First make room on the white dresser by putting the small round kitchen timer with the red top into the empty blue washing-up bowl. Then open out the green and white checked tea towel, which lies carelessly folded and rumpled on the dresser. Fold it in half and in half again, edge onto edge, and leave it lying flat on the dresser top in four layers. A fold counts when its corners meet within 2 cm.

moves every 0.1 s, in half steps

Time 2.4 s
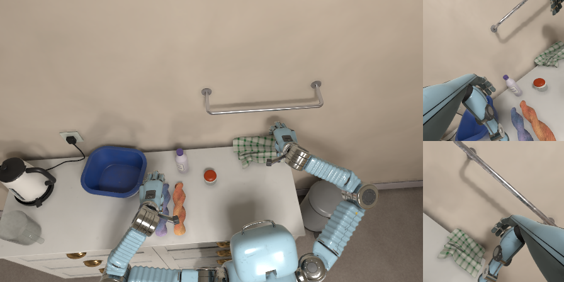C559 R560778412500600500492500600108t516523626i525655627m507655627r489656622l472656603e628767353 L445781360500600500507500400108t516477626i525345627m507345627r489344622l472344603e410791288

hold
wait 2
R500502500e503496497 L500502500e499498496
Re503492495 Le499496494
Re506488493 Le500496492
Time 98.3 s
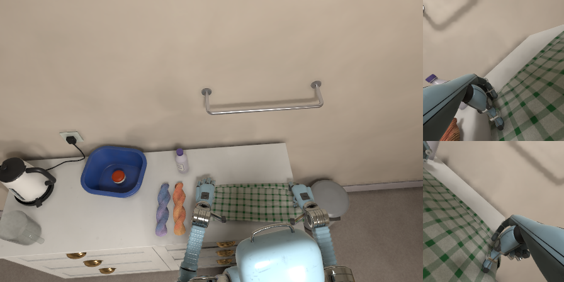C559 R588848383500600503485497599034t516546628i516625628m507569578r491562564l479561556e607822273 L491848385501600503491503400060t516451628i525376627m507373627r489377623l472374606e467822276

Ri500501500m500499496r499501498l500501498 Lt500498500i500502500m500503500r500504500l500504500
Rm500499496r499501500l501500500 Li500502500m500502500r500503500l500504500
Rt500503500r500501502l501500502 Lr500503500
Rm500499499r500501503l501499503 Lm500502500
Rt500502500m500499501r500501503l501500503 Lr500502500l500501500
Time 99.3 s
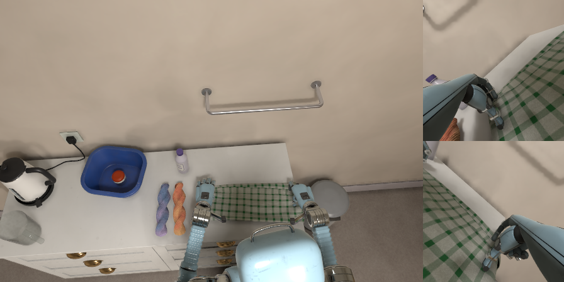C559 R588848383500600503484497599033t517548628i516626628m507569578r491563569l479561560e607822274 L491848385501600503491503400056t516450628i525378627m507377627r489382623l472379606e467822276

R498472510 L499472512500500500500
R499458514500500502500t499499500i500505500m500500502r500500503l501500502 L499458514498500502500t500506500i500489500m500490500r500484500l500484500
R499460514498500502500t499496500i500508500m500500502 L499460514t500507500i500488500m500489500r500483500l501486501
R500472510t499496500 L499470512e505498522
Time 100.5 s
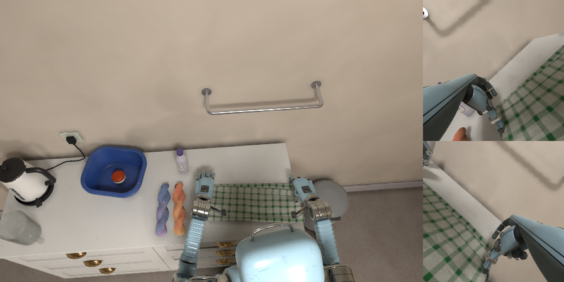C559 R587839386499600502484498599041t517544628i516634628m507569581r491563572l480561563e609821280 L490839388500600502491502400074t516456628i525366627m507366627r489365623l472362607e467821283

R508500500499498504500t499510500i500490500
R519502498498498508500t499512500i500489500
R537506498495496515500t500511500i500489500
R555508500493492521500t500511499i500489499
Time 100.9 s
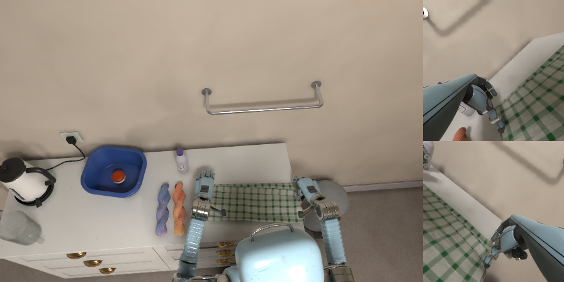C559 R592840386491600499482499598024t517555628i516622628m507570581r491563572l480561563e613820280 L490839388500600502491502400074t516456628i525366627m507366627r489365623l472362607e466821283

R567508500492492527500t500510499i500489500e551478499
R570510499491492531500t499510499i500495500e547478502
R560514497493496533500t499504499i500497500
R550518497495500534500t499500500
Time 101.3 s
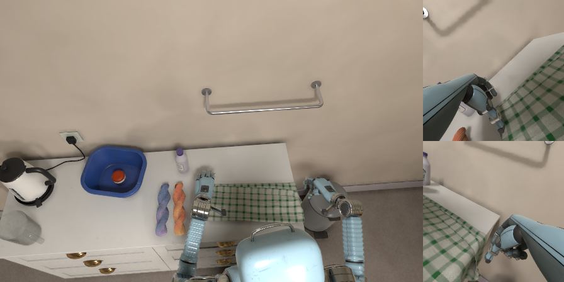C559 R605842385468594493477500597012t517563627i516614627m507570581r491563572l480561563e623815280 L490839388500600502491502400074t516456628i525366627m507366627r489365623l472362607e466821283

R538520496495506532500t499500500i500496500m501498498r499500498l500500499
R529522496495510532500t499503500i500499500m500499500r499500500l501500500
R524524493495510532500t499502500i500498500m500499499r500500499l501500499
R524526493495510532500t499503500m500499496r500500497l501500497
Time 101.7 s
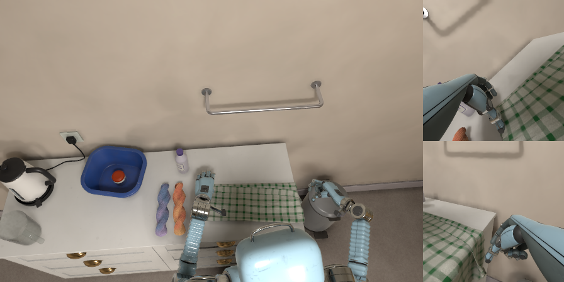C559 R611847384445583492484498599010t517564627i516611627m506570581r491563571l480561562e623815280 L490839388500600502491502400074t516456628i525366627m507366627r489365623l472362607e466821283

R524528493495510532500t499499500m501499500r500501500l501500500
R522528495495510532500t499500500i500498500m501499498r500500499l500500499
R520526494494508527500t499501499i500501500m500499501r500500502l500500502
R520522494495508523500t499502499
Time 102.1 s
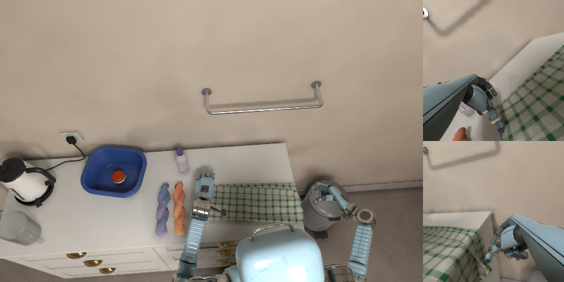C559 R615852383427568494491499600010t517564627i516611627m507570581r491563571l479561562e622816282 L490839388500600502491502400074t516456628i525366627m507366627r489365623l472362607e466821283

R513516495496506518500i500502500
R507510497497504512500l501500501
hold
hold
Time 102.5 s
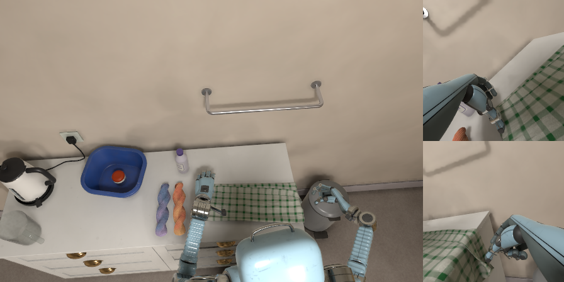C559 R616854383422562495493500600009t517565627i516612627m506569581r491563572l479561563e621816284 L490839388500600502491502400074t516456628i525366627m507366627r489365623l472362607e466821283

R500500500
hold
Rt499504500i500497500
R498504498500502500500t499502500m501499499r500500499l501500499
R497510497500508500500t499503500m501499500r500501500l501500500
R493520496500516500500
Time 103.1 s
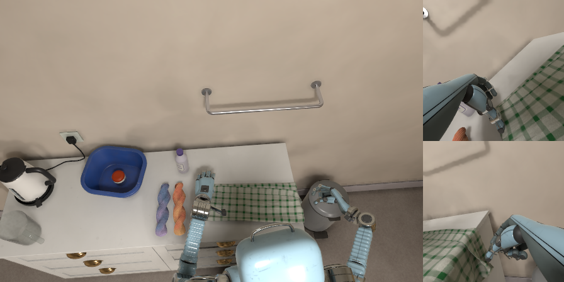C559 R616855383422563497496500600006t517567627i516610627m507569581r491563571l480561562e620817283 L490839388500600502491502400074t516456628i525366627m507366627r489365623l472362607e467821283

R489528494500522500500
R486536491500528500500t500501499m499500500
R484540490500530500500
R481536494500528500500
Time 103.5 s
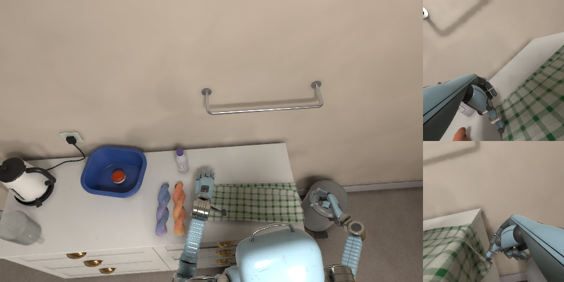C559 R613862382423563512515500599006t517567626i516610627m506570581r491563572l480561563e610821275 L490839388500600502491502400074t516456628i525366627m507366627r489365623l472362607e467821283

R482528498500524500500e457510472
R477522503500516500500e480504481
R472520508e498500491
R470516514e506498501
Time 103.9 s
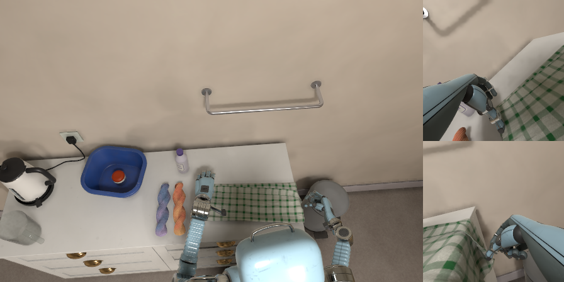C559 R609867382425563521527500596005t517568626i516610628m506570581r491563572l480561563e605822271 L490839388500600502491502400074t516456628i525366627m507366627r489365623l472362607e467821283

R470514516e501500506
R473510512t499501500m501499500e497502505
R477508509e499500504
R489504506e502498502
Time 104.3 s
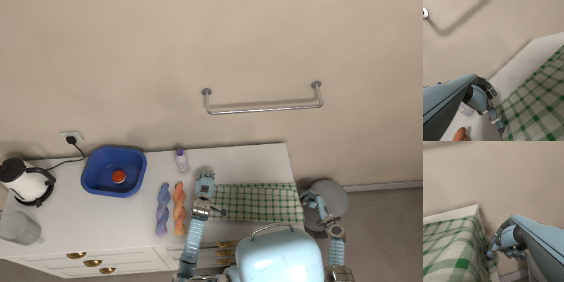C559 R602870386425563521527500596005t517568626i516610627m507569581r491563572l480561563e605822272 L490839388500600502491502400074t516456628i525366627m507366627r489365623l472362607e467821283

hold
Rt499500500
hold
Rt499494501i500506500
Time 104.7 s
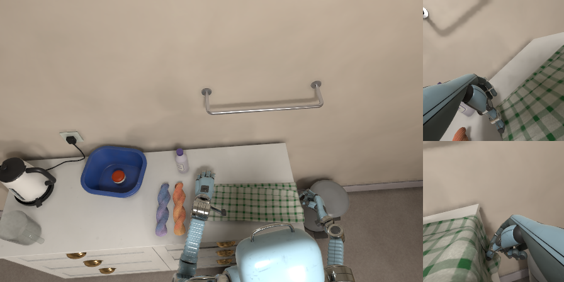C559 R602870386425563521527500596005t517568626i516610627m507569581r491563572l480561563e605822272 L490839388500600502491502400074t516456628i525366627m507366627r489365623l472362607e467821283

R504502499502496502500t499493501i500508500
R511506498501492504500
R523514499501484506500
R531518497502478511500
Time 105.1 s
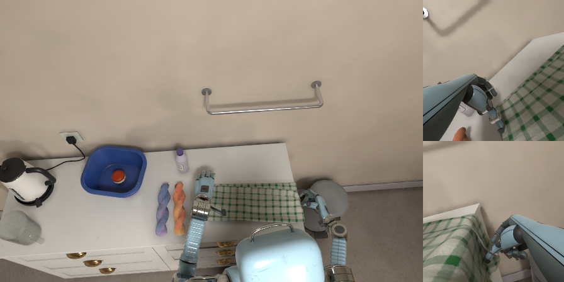C559 R604871386423561518523500597013t517563627i516617627m507568582r491563572l480561563e608821276 L490839388500600502491502400074t516456628i525366627m507366627r489365623l472362607e467821283

R535518498501476513500m500501500
R533516497501476513500
R527512498502482509500
R517506498501488506500
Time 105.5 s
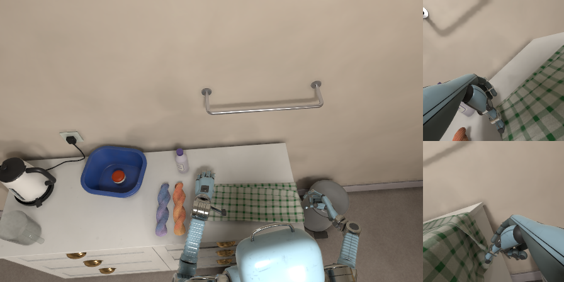C559 R611875384415552504504499600014t517562627i516617627m507568582r491563572l480561563e616817291 L490839388500600502491502400074t516456628i525366627m507366627r489365623l472362607e467821283

R507504497
hold
hold
R500500500
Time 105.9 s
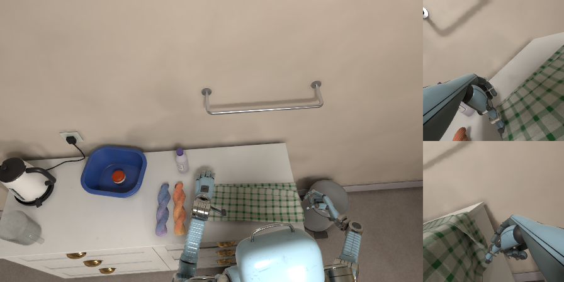C559 R612875384414551502502500600014t517562627i516617627m507568582r491563572l480561563e618816294 L490839388500600502491502400074t516456628i525366627m507366627r489365623l472362607e467821283

hold
R498498502500502502500
R493494503501504506500
R487492503500506510500
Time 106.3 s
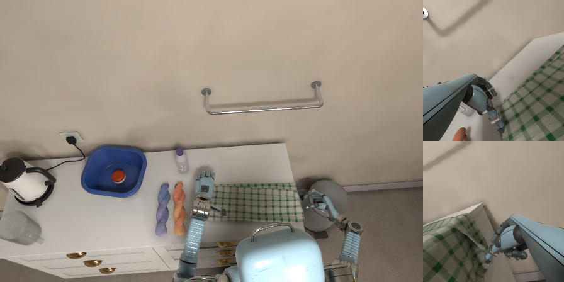C559 R611875385413549503504500600014t517562627i516617627m507568582r491563572l480561563e617816293 L490839388500600502491502400074t516456628i525366627m507366627r489365623l472362607e467821283

R481492504500508510500
R473494502501506506500m500501500
R465496501
R467498499
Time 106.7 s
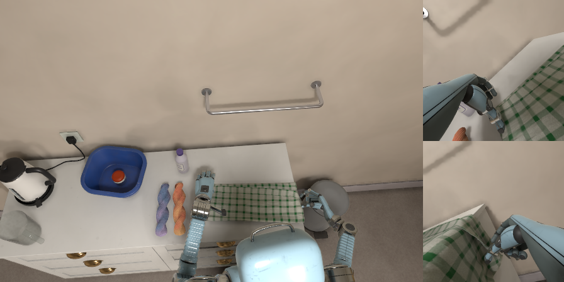C559 R605873385411545506507500600014t517562627i516617627m507569582r491563572l480561563e613819290 L490839388500600502491502400074t516456628i525366627m507366627r489365623l472362607e467821283

R474498498
Rt500498500
R496500499
hold
Rt499499500
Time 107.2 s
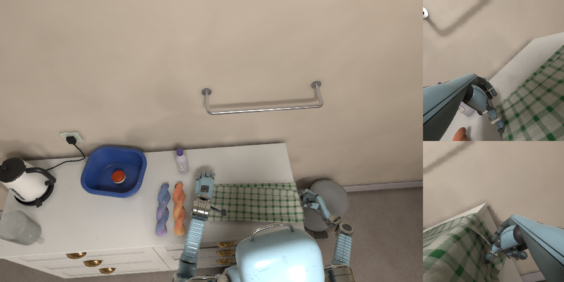C559 R602873385411545506507500600016t518561627i516617627m507569582r491563572l480561563e611820288 L490839388500600502491502400074t516456628i525366627m507366627r489365623l472362607e467821283

Rt499504499i500495500
Rt499505499
Rt499505499i500495500
Rt499505501i500495500
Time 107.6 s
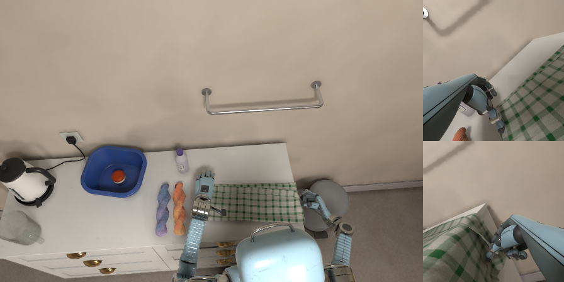C559 R602873385411545506507500600008t517566627i516612628m507570582r491563572l480561563e611820288 L490839388500600502491502400074t516456628i525366627m507366627r489365623l472362607e467821283

Rt499505500i500495500
Rt499505500i500495500
Rt499505499i500495500
Ri500495500
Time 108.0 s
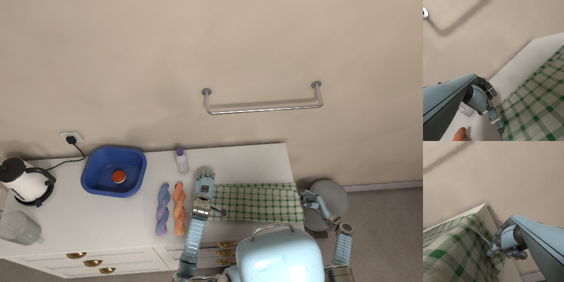C559 R602873385411545506507500600000t517572627i516607628m507569582r491563572l480561563e611820288 L490839388500600502491502400074t516456628i525366627m507366627r489365623l472362607e467821283

Ri500495500
Ri501495500
Ri501495500
Rt499499501i501495500
Rt498496502i500495500
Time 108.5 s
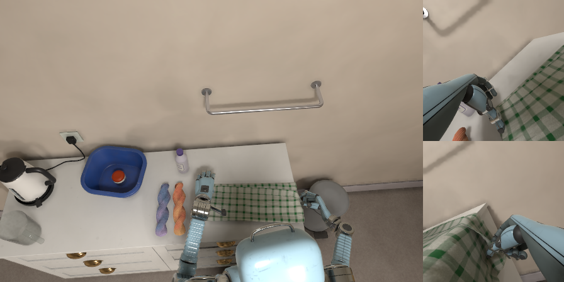C559 R602873385411545506507500600000t517573627i517603628m507569582r491563572l480561563e611820288 L490839388500600502491502400074t516456628i525366627m507366627r489365623l472362607e467821283

Ri500495500
Rt498496501i500495500
Ri500494499
Ri500494500
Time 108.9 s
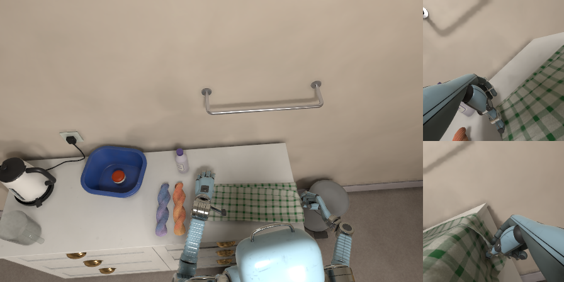C559 R602873385411545506507500600000t517571628i518598628m507568582r491563572l480561563e611820288 L490839388500600502491502400074t516456628i525366627m507366627r489365623l472362607e467821283

Ri501494500
hold
Ri501494500
Rt499503498i500496498m500501499
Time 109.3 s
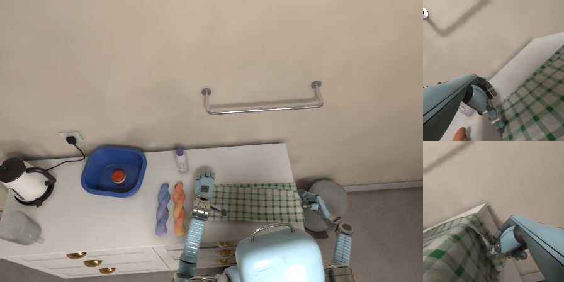C559 R602873385411545506507500600000t517570628i519593628m507568582r491563572l480561563e611820288 L490839388500600502491502400074t516456628i525366627m507366627r489365623l472362607e467821283

Rt500510495i502489496m500500496r499500496l500500497
Rt500516492i503483492m501499496l501500496
Rt500517493i503481493m501499496
Rm500499496r500500496l501500496
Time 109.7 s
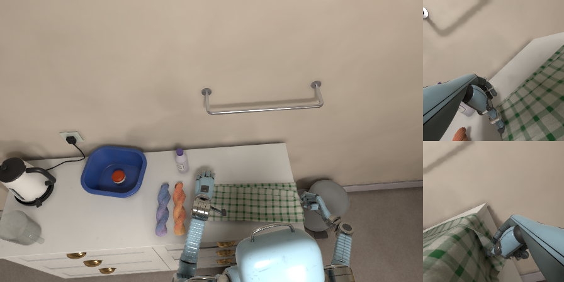C559 R602873385411545506507500600000t518575626i519589626m507568579r490563568l479561560e611820288 L490839388500600502491502400074t516456628i525366627m507366627r489365623l472362607e467821283

Rt500516494m500499496r500500496
Rm500499496r500500496l500500497
Ri503482493m500499496r500500496l500500497
Rm500499496l500500497
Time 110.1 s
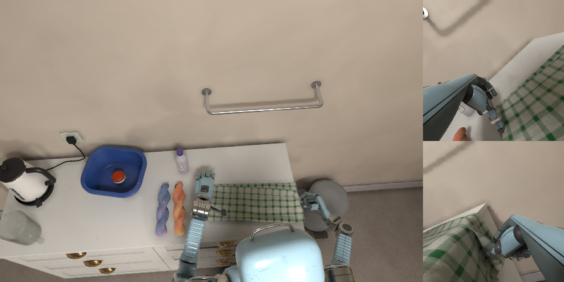C559 R602873385411545506507500600000t517575626i519589626m507569575r491562564l479561555e611820288 L490839388500600502491502400074t516456628i525366627m507366627r489365623l472362607e467821283

Rm500499496r499500496l501501497
Rm500499496l501501497
Rm500500496r499501497l500501497
R500498502m500500496
